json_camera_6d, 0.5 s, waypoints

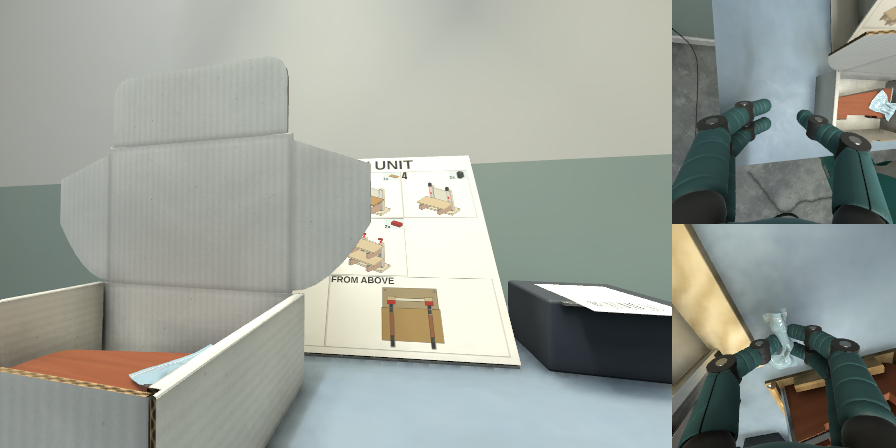R 605 98 64, -2 100 -1, -49 -1 -87, 4, tips 0 -10 143, 12 10 145, -12 12 146. L -413 -25 270, 26 93 26, 95 -19 -26, 28, tips 0 23 146, 12 -22 147, -12 -22 147. Base. Camera 151, 0 -100 1
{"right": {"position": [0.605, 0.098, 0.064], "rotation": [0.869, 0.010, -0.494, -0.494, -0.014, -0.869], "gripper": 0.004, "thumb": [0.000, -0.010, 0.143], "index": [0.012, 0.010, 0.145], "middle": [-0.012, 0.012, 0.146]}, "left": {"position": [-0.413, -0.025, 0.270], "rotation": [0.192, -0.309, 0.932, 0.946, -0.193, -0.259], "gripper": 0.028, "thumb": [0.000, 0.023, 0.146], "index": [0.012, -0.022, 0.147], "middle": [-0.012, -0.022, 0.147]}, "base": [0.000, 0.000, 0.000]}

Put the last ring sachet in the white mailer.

{"right": {"position": [0.563, 0.016, 0.078], "rotation": [0.874, 0.010, -0.486, -0.486, -0.013, -0.874], "gripper": 0.000, "thumb": [0.000, -0.006, 0.142], "index": [0.012, 0.007, 0.144], "middle": [-0.012, 0.008, 0.144]}, "left": {"position": [-0.413, -0.029, 0.270], "rotation": [0.516, -0.390, 0.763, 0.779, -0.156, -0.607], "gripper": 0.028, "thumb": [0.000, 0.023, 0.146], "index": [0.012, -0.022, 0.147], "middle": [-0.012, -0.022, 0.147]}, "base": [0.000, 0.000, 0.000]}
